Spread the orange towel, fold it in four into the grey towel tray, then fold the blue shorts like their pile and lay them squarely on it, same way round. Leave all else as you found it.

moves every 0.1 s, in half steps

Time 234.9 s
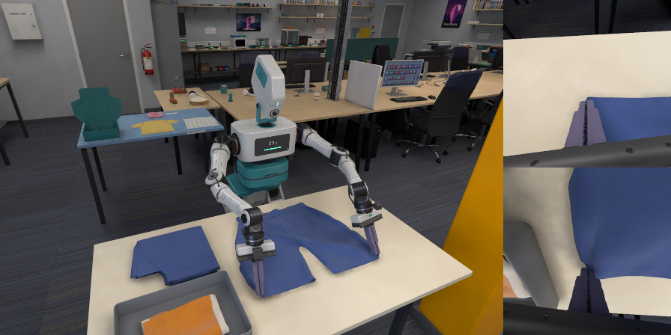C527 R509714426510589456597500523002e465659521 L629714476526586456414500449003e611655581

hold
hold
R496500499500500500512
R493500495500500500526 L502500500
R491500496
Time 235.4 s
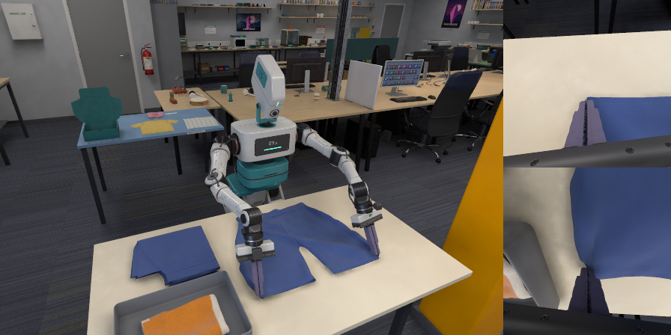C527 R508714426510589456597500523009e465659521 L629715476526586456414500449003e611655581

R491498496500500500530
R491496498
R496494499500500500505
R498492500
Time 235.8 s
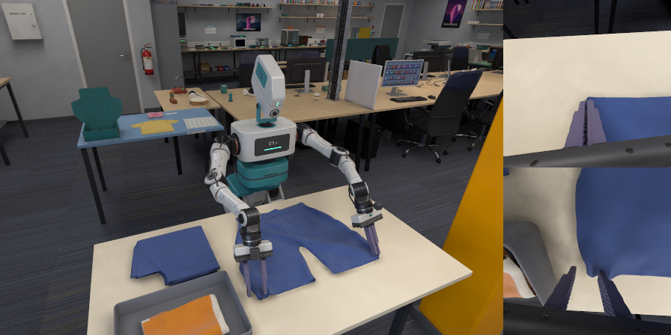C527 R507714426510589456597500523044e464659521 L629714476526586456414500449003e611655581

R498492500
hold
R500498500
hold
hold
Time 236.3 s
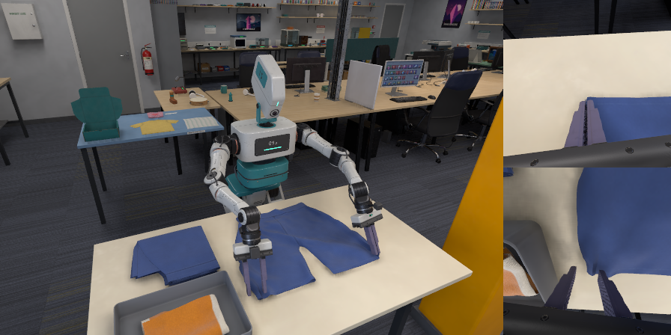C527 R506713426510589456597500523044e464658521 L629714476526586456414500449003e611655581

R498484502
R499466506
R499452516
R502448528502498502500
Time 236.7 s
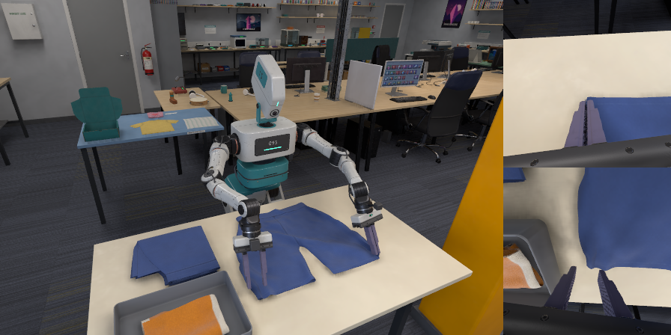C527 R506704428510589456597500523044e461656521 L629714476526586456414500449003e611655581

R514448548509496502500
R530452567513496502500 L500500500
R542462583513494503500
R547472592513494503500
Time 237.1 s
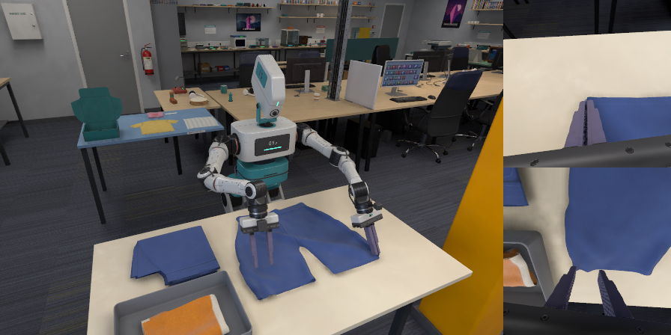C527 R513695444510593463596500527044e457653521 L629714476526586456414500449003e611655581

R545484593513494503500e502506500
R543492589513496503500
R543498589513496503500
R545498589511496504500
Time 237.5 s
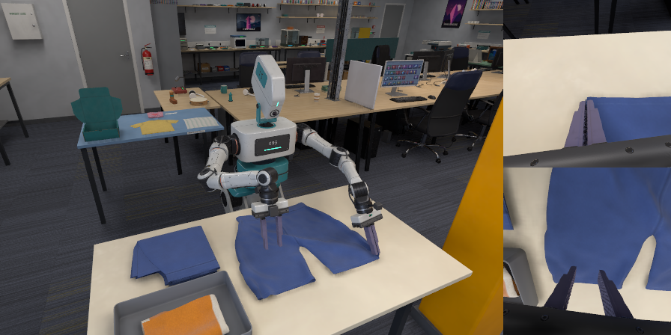C527 R523692464509595471595500530044e457654521 L629714476526586456414500449003e611655581

R543500589511496504500
R543500591511496504500
R545500591511496504500e520486498
R545500593511494504500e512466498
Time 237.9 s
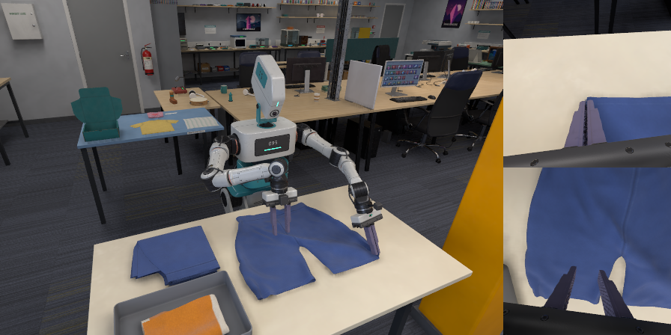C527 R531692481507597477595501533044e461654521 L629714476526586456414500449003e611655581

R543498591511494502500e514462497
R543498591511496502500e520462500 Le500494500
R543500591511496502500e527466501
R541502592511496504500e531474502
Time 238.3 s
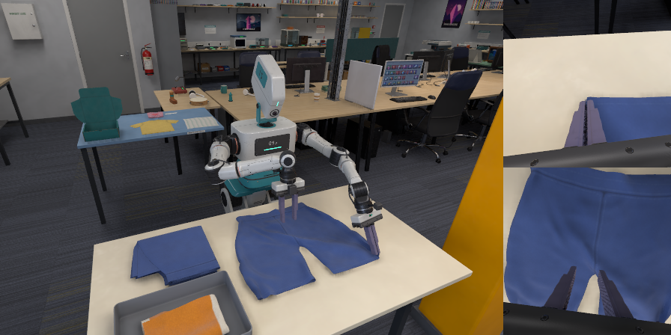C527 R542692504505599485593501536044e465645521 L629714476526586456414500449003e611655581

R541500592511496504500e540474504
R541500592511496502500e540484504
R541502592511496502500
R541504592509494502500e549486508
